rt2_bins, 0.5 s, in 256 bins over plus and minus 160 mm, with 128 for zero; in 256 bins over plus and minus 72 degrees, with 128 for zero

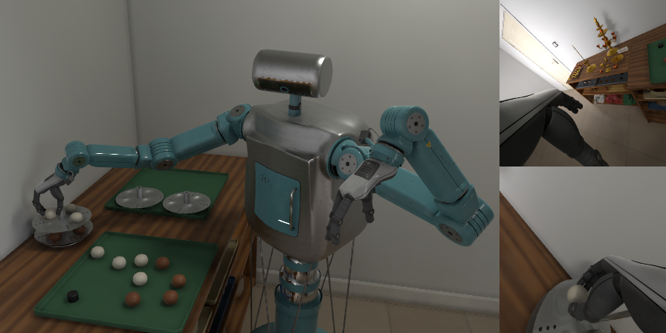R 658 -514 128, 0 0 -100, 76 -65 0, 32, tips 15 23 124, 21 70 125, 4 71 125. L 358 440 402, 0 0 -100, -100 0 0, 96, tips 15 12 123, 21 -106 124, 4 -106 125. Base. Camera 1013 896 841, -60 -70 -38, -77 64 2

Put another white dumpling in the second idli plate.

0 128 127 105 128 128 128 209 128 128 128 128 128 128 128 128 128 128 128 128 128 128 128 0 128 128 128 128 128 128 128 128 128 128 128 128
